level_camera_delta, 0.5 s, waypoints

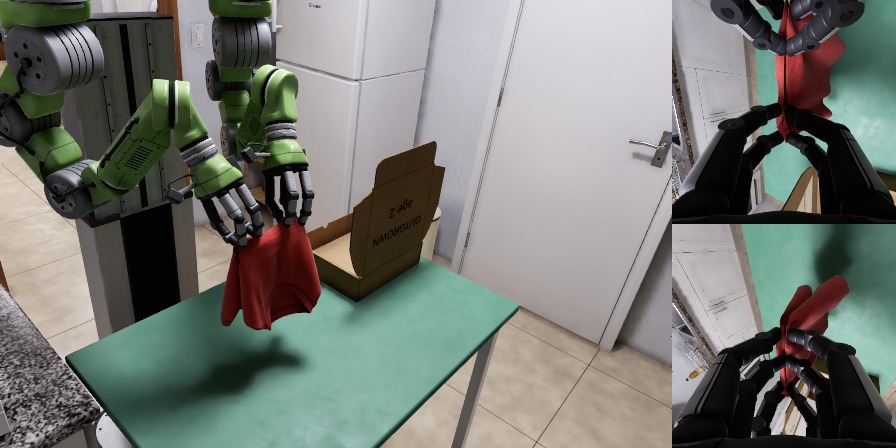R -125 454 767, 51 84 -18, -60 50 63, 3, tips 19 -7 147, 18 11 146, -18 6 148, -18 -4 147. L -51 454 840, 19 85 -50, -60 50 62, 0, tips 18 7 147, 18 -9 148, -18 -6 147, -18 10 146. Base. Camera 747, 4 48 88, 100 -7 0

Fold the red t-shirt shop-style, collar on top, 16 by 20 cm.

R503498501498495500497t499518491i500477489m500473485r500526485 L499498507499495500499t501482491i500528485m500525485r500476487 B500500500
